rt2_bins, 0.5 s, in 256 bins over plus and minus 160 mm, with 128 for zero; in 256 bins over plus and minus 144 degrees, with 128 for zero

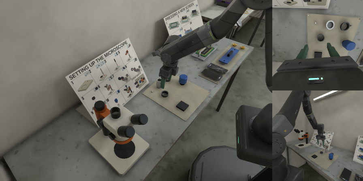R 545 -128 907, 6 -2 -100, -25 -97 1, 66. Base. Camera 443 575 1564, 25 -65 -72, -94 -33 -3

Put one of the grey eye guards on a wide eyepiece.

0 129 115 82 129 131 129 103 128 128 128
